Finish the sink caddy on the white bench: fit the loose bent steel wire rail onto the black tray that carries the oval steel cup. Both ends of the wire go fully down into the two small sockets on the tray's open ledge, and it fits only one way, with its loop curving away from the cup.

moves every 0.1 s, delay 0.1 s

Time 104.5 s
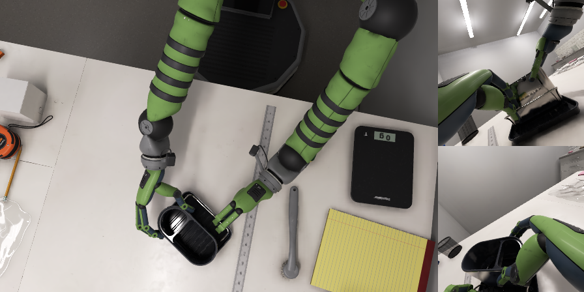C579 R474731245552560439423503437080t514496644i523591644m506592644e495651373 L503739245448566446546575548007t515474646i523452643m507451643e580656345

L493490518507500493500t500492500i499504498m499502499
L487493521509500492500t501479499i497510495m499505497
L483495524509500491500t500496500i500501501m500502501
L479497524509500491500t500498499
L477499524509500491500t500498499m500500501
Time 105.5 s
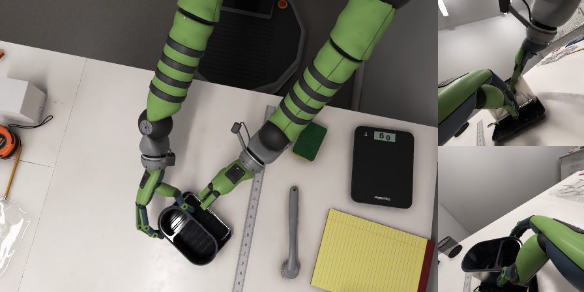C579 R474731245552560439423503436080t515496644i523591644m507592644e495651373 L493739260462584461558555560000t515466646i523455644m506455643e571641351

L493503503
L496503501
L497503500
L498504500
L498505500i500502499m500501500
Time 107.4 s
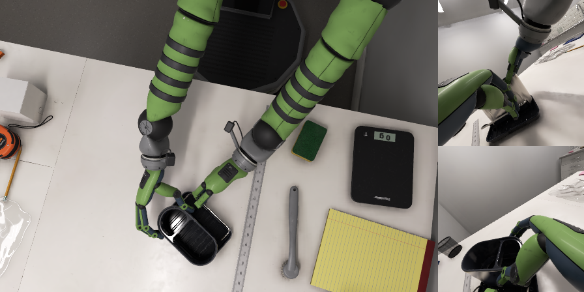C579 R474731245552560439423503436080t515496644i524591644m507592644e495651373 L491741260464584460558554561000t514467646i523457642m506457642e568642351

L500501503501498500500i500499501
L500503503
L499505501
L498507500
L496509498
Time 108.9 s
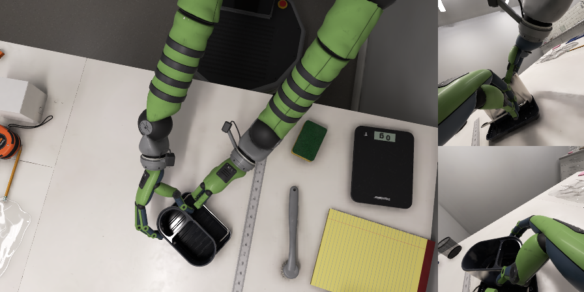C579 R474731245552560439423502437080t516497644i524591644m507592644e495651373 L490741260464584460557554562000t514468646i523459641m506458641e567643351

L498511499
L499513500i502496502
Rt501520501 L498512499t500497499
L497511497
L498512498t499498499
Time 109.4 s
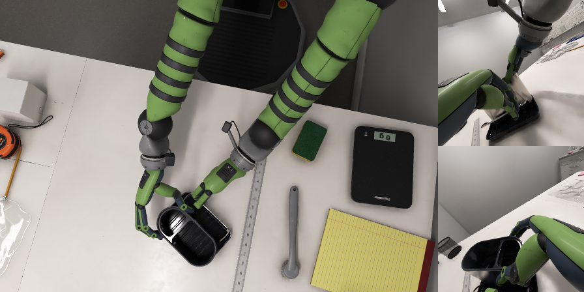C579 R474731245552560439423502437080t516497644i524591644m507592644e495652373 L490742259464584460557554562000t514468646i523459641m506458641e567643351

L499514500i502495502
L498513499
L497512498
L497513498
L499515500
L499514500t499499499m499497503
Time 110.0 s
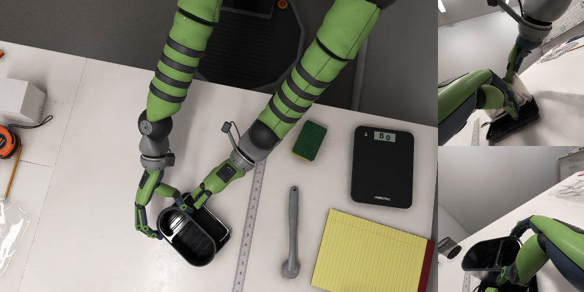C579 R474731245551560439422502437080t516497644i524592644m507592644e495652373 L490742259464584459557554562000t513468646i523459641m506458640e567643351

L498513499i502494503
Lt499500499
hold
hold
L496512498499501501500
L494512497497501503500t499500499i503494502
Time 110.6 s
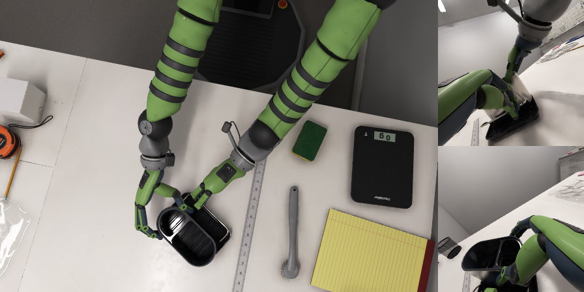C579 R474731245551560439422502437080t516497644i524592644m507592644e495652373 L490742259464584459557555562000t513467646i523458641m505458640e567643350

L494511496i503494503
L495510494
L498510494t499501499
L500511495
L500512498m500496504
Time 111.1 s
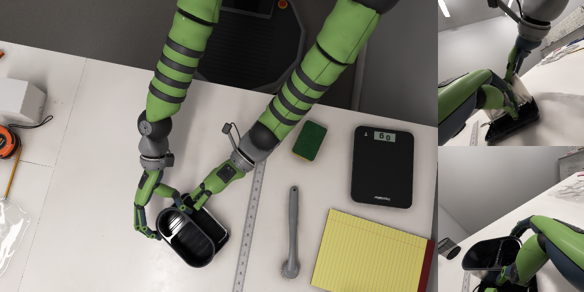C579 R473731245551560439422502437080t516497644i524592644m507593644e495652373 L489742259461581457556558560000t513468646i523459640m505459640e567645349

Rt500519501i498471496m499486498 L499513500
L497512500
L495511499i503493503
Ri497470496 L495510497m499496503
L495510496t499501499
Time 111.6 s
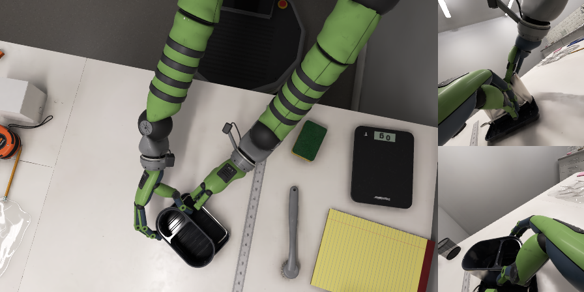C579 R473731245551560438422502437080t516497644i524592644m506593644e495652373 L489742259461581457555558560000t513468646i523459640m505459640e567645349

L498511495m499495504
L500512495
L500513497
L499514499t499501499
L497513500
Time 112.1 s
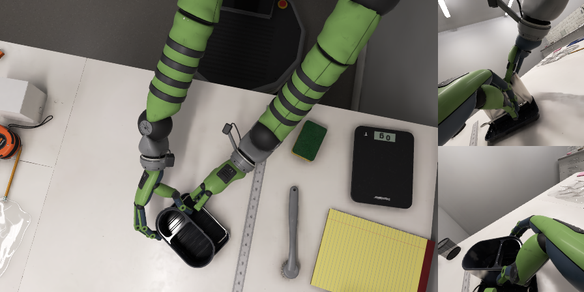C579 R473731245551560438422502438080t516498644i523592644m506593644e495652373 L489742259460581457555558559000t513468646i524459640m504458640e568645349

L495512500
L495511498501500499500i503493504
L495511496
L498511495
L500513495
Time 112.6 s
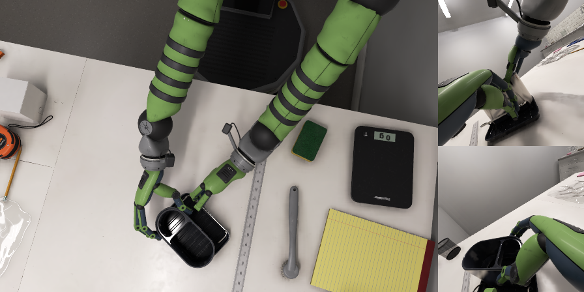C579 R473731245551560438422502438080t516498644i523592644m506593644e495652373 L489742258461581457555558559000t513468646i524459640m504459639e567646349

L500514497
L499515499
L498514499t499502499
L497513498
L496513497
hold
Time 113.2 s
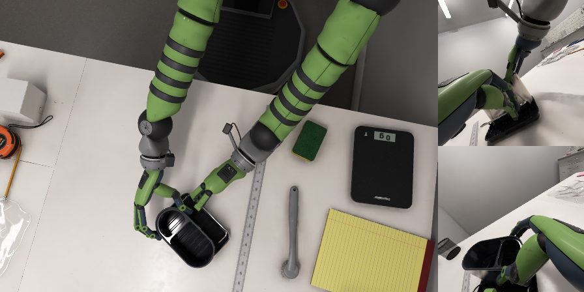C579 R473731245551560438422502438080t516498644i523592644m506593644e495652373 L489742258460581457555559559000t513468646i524459640m504459639e568646349

hold
Lm499494505
hold
Rt499518501i498471496m500486499
Li504492504
hold
Ri497469496m500486498
L498510497501501499500
L498507498
L499502499
L501498501501501499500t500502499
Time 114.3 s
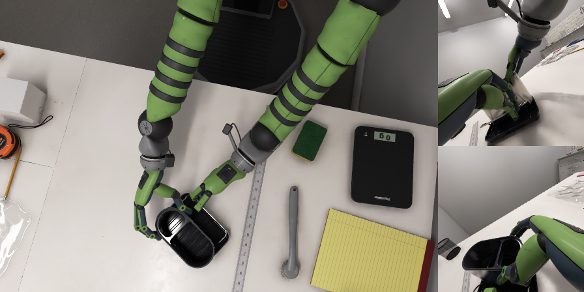C579 R473731245551560438422502438080t515498644i523593644m506594644e495651373 L489742258460581457556558559000t513468646i524459640m504459640e568646349

L503494502
L506492502i503493503m499494504
L510490497
L515491491t499498499i500500501m500498501
L521494485t501483497i496510496m500504498
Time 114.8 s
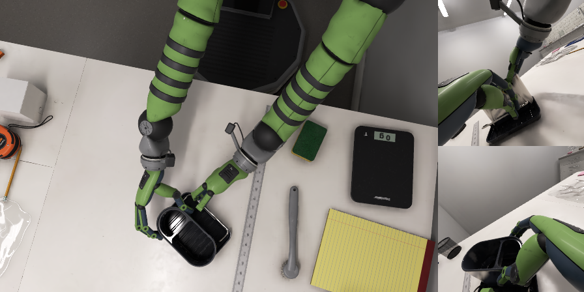C579 R474731245552560439423502437080t514496644i523591645m506592644e495651373 L491740258461582458557557559000t513466646i527452643m503453644e571643350

L525496480t502471493i494517491m500510494e516509494
Rt502520501i498472495 L525498479t502483496i496509495m501507496
L523499479t499514501i500491504m502498501
L518501482i502489506
L513501486i501492505
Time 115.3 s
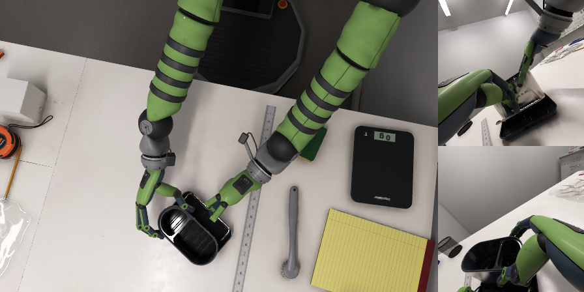C579 R474731245552560439423503436080t514496644i524591645m506592644e495651373 L501739250461582458557557559000t515450643i524457642m504459641e577647348

L508501492
Li501496502
Lt497517501i502496502m500494504
hold
Lt496517500
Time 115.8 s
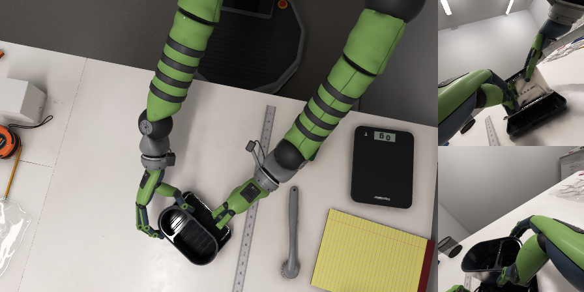C579 R474731245552560439423503436080t515496644i524591645m507592644e495651373 L503740248461582458557557559000t515453643i527454645m504459642e578648347

Li502497502m499494503
hold
Rt503520501
hold
hold
hold
hold
hold
hold
hold
hold
Lt497514499
Lm499494503
hold
Lm499494503
hold
hold
Lm499495503
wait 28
Lt497517499i501497500m499494502
Lt497521500i501493500m499489502
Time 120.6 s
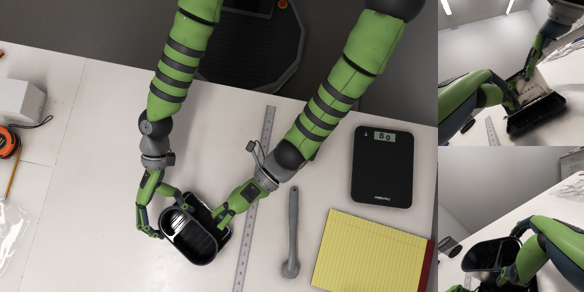C579 R474731245552560439423503436080t515496644i524591645m507592644e495651373 L503740248461582458557557559000t515453644i527454645m503456643e578648347

Lt497524500i502489500m500487502
Li499492500m500490501
Lt499516499i498496500m501496500
Lt500511499i498500499
Lt500507499i498501499m501501499
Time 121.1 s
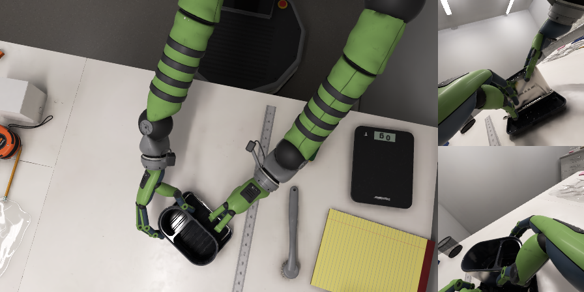C579 R474731245552560439423503436080t515496644i524591645m507592644e495651373 L503740248461582458557557559012t513471646i526444644m503443645e578648347

L500499502t500498499i498506500m502503500
L500499504501499500500t500496499i499506500m502505500
L501500507502498499500t500496499i499506500m501505500
L500501507502497498500t500496499i499507499m501506499
L499502507502498498500m500506499
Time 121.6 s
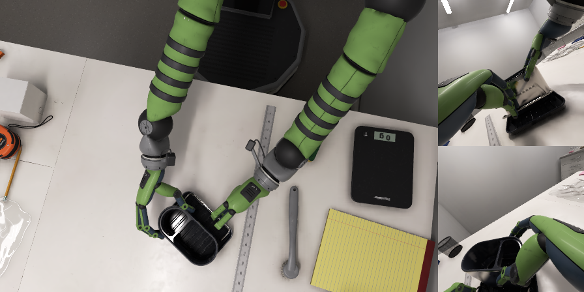C579 R474731245552560439423503436080t515496644i524591645m507592644e495651373 L503741249462583459556556561000t514463645i524453644m506451644e578647348

L498502504t501499500m500505500
L498503503501500499500t501497499i499503499m500501499
L497504501t501495500i499504499
L497505500m501500499
L495507498
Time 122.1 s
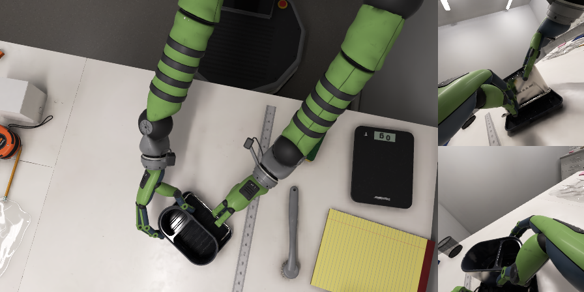C579 R474731245552560439423502436080t515496644i524591645m507592644e495651373 L503741249463583459556555562000t514462645i524455644m506452644e577647348

L495510497
L494512497t501496499i499502499m500502499
L494515497t501496499
L493516498t502485498i499505498m499504498
L491517499t502490499i499503500m500502499
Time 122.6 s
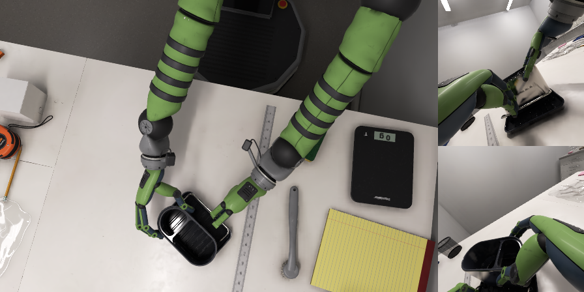C579 R474731245551560439422502437080t516496644i524591644m506592644e495651373 L502741248462583459556556561000t513463645i523457642m506453643e576648347

L492517497t502492499i499501500
L494516496i499501501
L498517495
L501518497
L501519499
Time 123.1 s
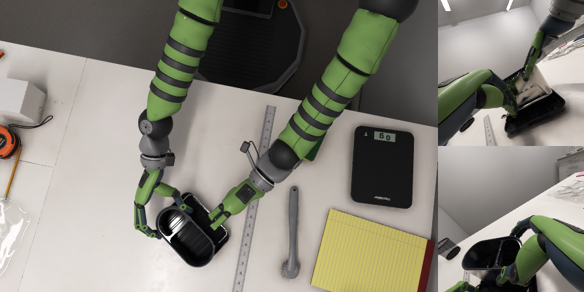C579 R473731245550560438422502438080t516497644i523592644m506592644e495652373 L501741247462583459556556561000t512463645i522457641m506452643e576650347

L499520502
L496520503
L494519503
L494518500
L495517498
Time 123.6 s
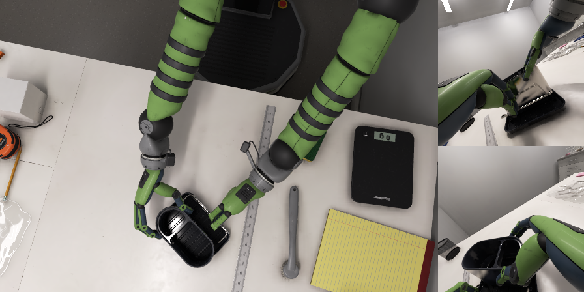C579 R473731245550560438422502438080t516497644i523592644m506593644e495652373 L501741247462583458556556561000t512463645i522457641m506452644e576650347

L498518497
L500520497
L500521499
L499522502
Rt500519501i497470496 L496521503
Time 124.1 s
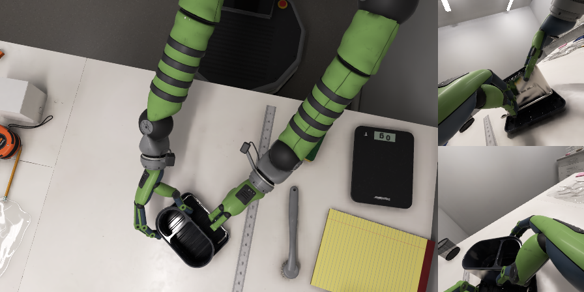C579 R473731245550560438421502438080t516497644i523592644m506593644e495652373 L501741247462583459556556561000t512463645i522457641m506452644e576650347

L494520503
L494519500
L495519498
L496520498
L497520500
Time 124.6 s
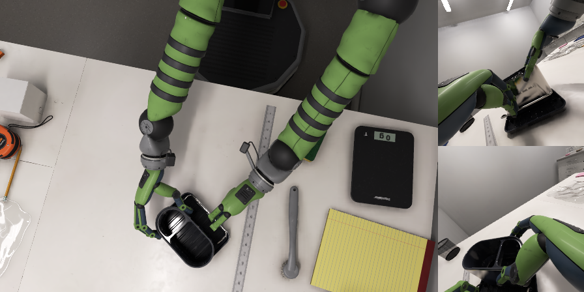C579 R473731245550560438421502438080t516497644i523592644m506593644e495652373 L500741247462583459556556561000t512463645i522458641m506452643e576650347

Rt499519501 L497521500
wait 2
L498518501500500499500
L500515503499500501500
L501512504497500502500
L502508506496500503500
L503504507496500503500t503497500i500498501m500499499
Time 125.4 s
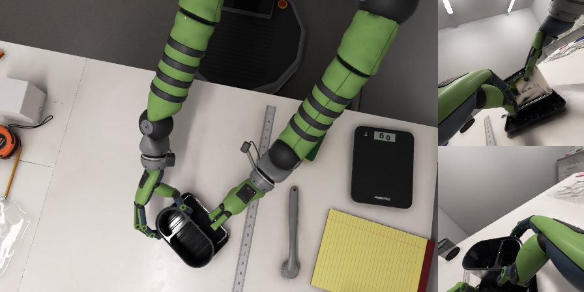C579 R473731245550560438421502438080t515497644i522592644m506592644e496652373 L501741247460581457554559560000t513462645i522456642m506452644e577650347

L503501507496500503500t502506501i501492501m500495500
L502498506497500503500t502512501i501489501m500493500
L501496504497500502500i501489501m500494500
Li500491501
Li500498500
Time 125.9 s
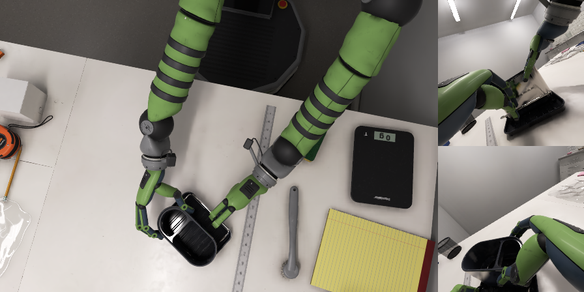C579 R474731245552560439423502437080t514496644i523591644m506592644e495651373 L502740248457577453552564557013t515472646i523443644m506444643e578649347

Lt500502500
hold
hold
L498502500
L497505499
L496507498500501501500
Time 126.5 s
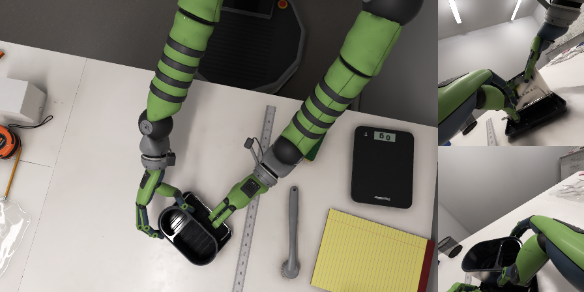C579 R474731245552560439423503436080t514496644i523591644m506592644e495651373 L502741248457577452552564557015t515474646i523443644m506444643e578650347

L497507497
hold
L499502499
hold
Lt500497500i500502500m500502500
